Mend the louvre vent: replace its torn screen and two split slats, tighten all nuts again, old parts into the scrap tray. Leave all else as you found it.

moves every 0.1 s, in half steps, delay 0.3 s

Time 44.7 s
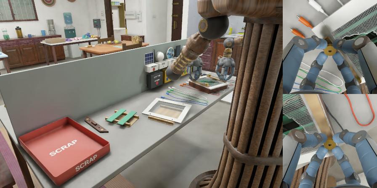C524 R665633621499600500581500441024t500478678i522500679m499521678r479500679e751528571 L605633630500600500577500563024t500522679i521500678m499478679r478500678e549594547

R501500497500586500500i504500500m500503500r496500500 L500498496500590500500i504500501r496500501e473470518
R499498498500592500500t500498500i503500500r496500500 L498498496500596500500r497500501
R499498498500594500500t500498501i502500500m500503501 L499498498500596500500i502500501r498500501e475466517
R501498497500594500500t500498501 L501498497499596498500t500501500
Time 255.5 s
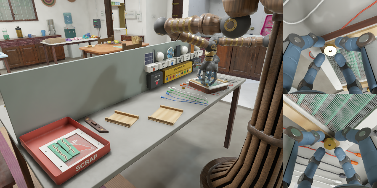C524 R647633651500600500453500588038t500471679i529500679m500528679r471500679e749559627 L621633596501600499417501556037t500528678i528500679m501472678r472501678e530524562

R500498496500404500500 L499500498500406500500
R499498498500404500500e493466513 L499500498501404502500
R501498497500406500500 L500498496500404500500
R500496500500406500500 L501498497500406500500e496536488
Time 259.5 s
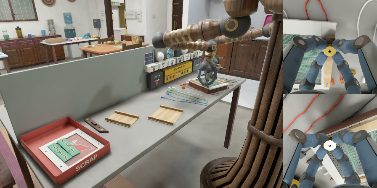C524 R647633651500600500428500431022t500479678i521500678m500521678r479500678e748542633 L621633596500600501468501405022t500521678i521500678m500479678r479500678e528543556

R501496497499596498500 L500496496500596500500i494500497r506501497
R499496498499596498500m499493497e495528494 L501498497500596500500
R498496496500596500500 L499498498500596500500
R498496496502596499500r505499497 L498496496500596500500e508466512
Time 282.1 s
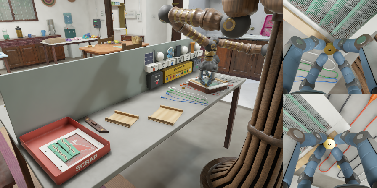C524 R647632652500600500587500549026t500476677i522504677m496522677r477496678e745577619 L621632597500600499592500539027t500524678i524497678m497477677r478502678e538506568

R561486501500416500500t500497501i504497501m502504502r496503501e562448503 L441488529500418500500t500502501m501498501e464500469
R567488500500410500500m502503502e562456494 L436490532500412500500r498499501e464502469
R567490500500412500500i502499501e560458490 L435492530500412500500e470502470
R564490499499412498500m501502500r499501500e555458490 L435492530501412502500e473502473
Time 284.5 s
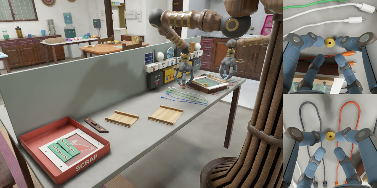C524 R686640652500600500400500502035t500473678i528501679m500528679r472500679e781548614 L582641618500600500401500517041t500530679i530500679m500470679r470500679e523511554

R498522496t500502500i497499500m500498500r502500500 L498524496t500497500i497500500m500502500r503500500e504520507
R501512497t500504500i495499500m500495500r505500500 L498514496t500492500i492500500m500508500r505500500e504510504
Rt500504500i494500500 Lt500495500i495500500m500510500r506500500e505506506
R499498498t500504500i495500500m500495500r505500500 Lt500495500i495500500m500505500r505500500
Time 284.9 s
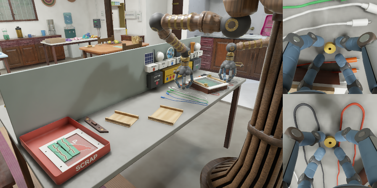C524 R686647652500600500400500502035t500473678i528501679m500528679r472500679e780553614 L582647618500600500401500517040t500530679i530500679m500470679r470500679e523517555

Rt500501500i498500499m500499499r501500499 Lt500496500i495500500m500505500r506500500
Rt500503498i494500497m500495497r505500497 Lt500498499i497500499m500503499r503500499
Rt500505498i491500496m500492496r508500496 Lt500496497i493500496m500508496r507500496
Lt500495497i492500496m500509496r507500496
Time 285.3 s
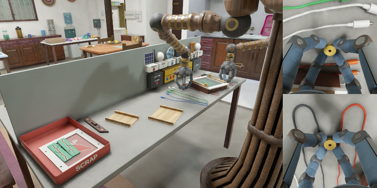C524 R686649652500600500400500502025t500478679i522500679m500522679r477500679e780553613 L582649618500600500401500517025t500523679i524500679m500477679r476500679e524517556

Ri493500497 L499496498i493500497m500507497r506500497
R500488496 L499490498i494500497r505500498
R501478497 L499480498
R499462498 L501462497
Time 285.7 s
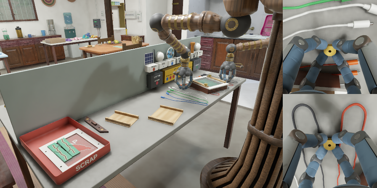C524 R686649652500600500400500502022t500479678i520500678m500520678r479500678e779553613 L582649618500600500401500517021t500521678i521500678m500480678r479500678e524517556

R499450498 L500450496e497468495
R498448496 L498450496e497470495
R499458498 L499458498e497476495
R499476498 L499476498
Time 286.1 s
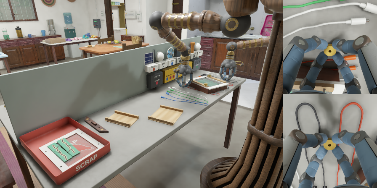C524 R686643652500600500400500502022t500479678i520500678m500520678r479500678e780551614 L582643618500600500401500517021t500521678i520500678m500480678r479500678e523515555

hold
hold
L499498498
hold
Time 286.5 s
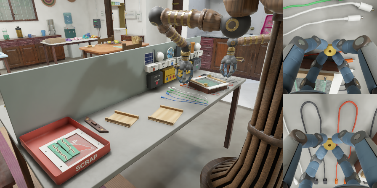C524 R686636652500600500400500502022t500479678i520500678m500520678r479500678e781547614 L582636618500600500401500517021t500521678i520500678m500480678r479500678e522508553

hold
Lm501507496
hold
hold
R498492496500488500500 L499494498500486500500
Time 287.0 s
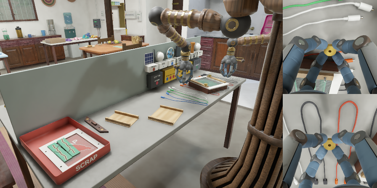C524 R686636652500600500400500502022t500479678i520500678m500520678r479500678e781547614 L582636618500600500401500517021t500521678i520500678m500480678r479500678e522508553

R498482496500472500500 L499488498500470500500
R499468498500452500500e499464512 L501480497502450499500e499492498
R500458496500436500500e498452514 L501472497502432499500e499484498
R496454491500422500500e496450515 L499466498500418500500e502480499
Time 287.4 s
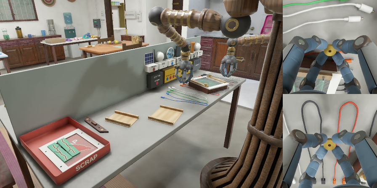C524 R686635652500600500400500496022t500479678i520500678m500520678r479500678e782547615 L582635618500600500400500509021t500521678i521500678m500480678r479500678e522508553

R491454487500414500500e494452514 L500466496500410500500e501484497
R488462479500410500500e491458513 L502468499500406500500e501486497
R482476473500410500500e487468515 L505470502499406498500e506484504
R478490464498410501500e481478516 L511476504499406498500e512486510
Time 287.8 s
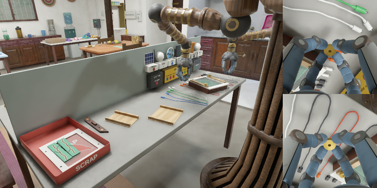C524 R685627651500600500415500447022t500479678i520499678m500520678r479500678e782537617 L582630618500600500410500457021t500521678i521500678m500480678r479500678e522504552

R473496460498412501500e479482517 L513482504500408500500m500507497r505501498e513490513
R471496456500412500500e476484519 L516486505500408500500e514494515
R471498454500412500500e473486518 L520492508500410500500e518498518
R471498454500412500500e473486518 L523496511500410500500e523500524
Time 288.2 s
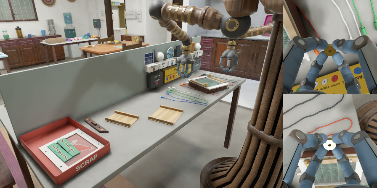C524 R681623645500600499468499405022t500479678i520499678m500520678r479500678e780530619 L584624619500600500460500408021t500521678i521500678m500480678r479500678e523500552

R471498454500414500500e471484519 L526496512500410500500e523500524
R471498454500414500500e470484520 L529496513502410499500e523502524
R472498453500414500500t500504498i493501496m500495498e467486519 L528498511502410499500e522504522
R474498457500414500500e467486519 L528498511500410500500e526502525
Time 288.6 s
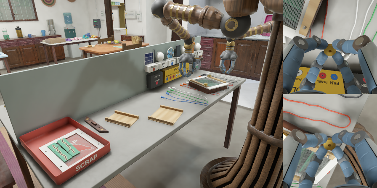C524 R675623636500600500534500406022t500479678i520499678m500520678r479500678e775526623 L589623621500600500527500404021t500521678i521500678m500480678r479501678e527498556

R472500458498414501500e467486519 L526498512500410500500e529500526
R474504461498424501500e466490517 L526500512502408499500e528500524
R477506462500434500500 L526502512502406499500e527502522
R482504469500448500500 L526504512500412500500e527504522
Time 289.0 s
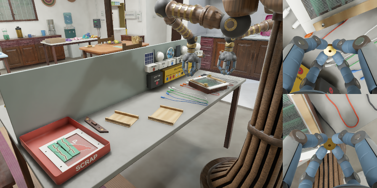C524 R669623627501600500584500446022t500479678i520500678m500521678r479500678e769522627 L595622625500600499582500443021t500521678i521500678m500480678r479501678e532497561

R487504478500462500500 L528506511500420500500e528508524
R491502487499478503500 L522506509502436499500e523506520
R496500493499490503500 L515504504502456499500
R498498496500498500500 L507500501500474500500
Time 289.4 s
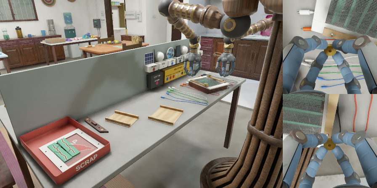C524 R665624620501600500599499489022t500479678i520500678m500521678r479500678e762519630 L601623628500600499600500507021t500521678i521500678m500480678r479501678e538496566

hold
R499498498 L498498496502498499500
Li495500498r505501497
L499498498500500500500
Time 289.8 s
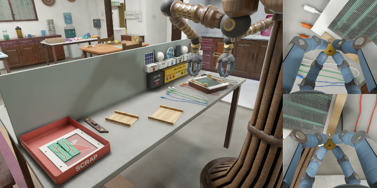C524 R664625619500600500600500497022t500479678i520500678m500521678r479500678e761519631 L604624629500600499593500536021t500521678i521500678m500480678r479501678e541496568

L501498497
hold
hold
R498508496 L498508496
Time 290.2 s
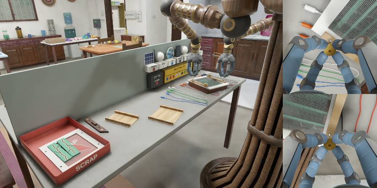C524 R664625619500600500600500496022t500480678i520500678m500521678r479500678e761519631 L604624629500600500593500536021t500521678i521500678m500480678r480501678e541496568

R497518495 L498518496
R498522496 L499522498
R499518498 L499520498
R501514497 L499516498
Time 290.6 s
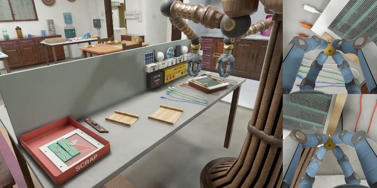C524 R664626619500600500600500496022t500480678i520500678m500521678r479500678e761520631 L604626629500600500593500536021t500521678i521500678m500480678r480501678e541496568

R500512496i494501497m500493497 L500512496
R498510496 L498510496
R499508498 L499510498
R499510498 L499510498e508508507
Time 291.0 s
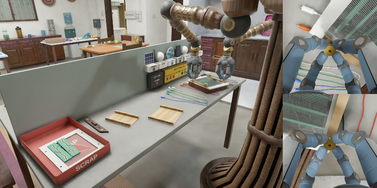C524 R664630619500600500600500496022t500479678i520500678m500521678r479500678e760523631 L604630629500600500593500536021t500521678i521500678m500480678r480501678e542500569

R499510498 L501508497
hold
R500500496 L498500496
hold
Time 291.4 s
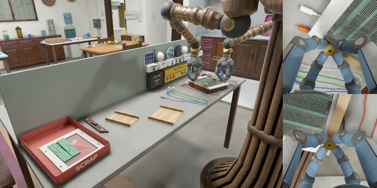C524 R664633619500600500600500496021t500480678i520500678m500521678r479500678e760525631 L604633629500600500593500536021t500521678i521500678m500480678r479501678e542501570

Lr504500498
R498500496500502500500 L498500496500502500500
R498500496500516500500 L498500496500514500500
R500500496500534500500 L498500496500532500500
R500500496500554500500 L499500498500552500500e498512501
